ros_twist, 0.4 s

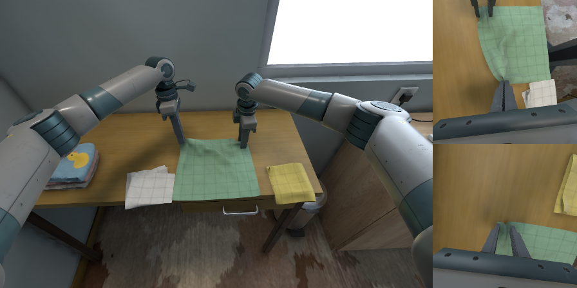R 691 -137 853, 1 -1 -100, -100 -7 -1, 29. L 668 99 908, -24 -14 -96, -97 -1 24, 2. Base. Head -3 49. Camera 135 -4 1489, 66 -3 -75, -5 -100 0

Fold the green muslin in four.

right_twist: {linear: {x: -0.009, y: -0.001, z: 0.000}, angular: {x: 0.00, y: 0.02, z: 0.00}}
right_gripper: {position: 0.020}
left_twist: {linear: {x: 0.000, y: 0.000, z: 0.000}, angular: {x: 0.00, y: 0.00, z: 0.00}}
left_gripper: {position: 0.000}
cmd_vel: {linear: {x: 0.000, y: 0.000}, angular: {z: 0.000}}
head: {pan: 0.00, tilt: 0.00}
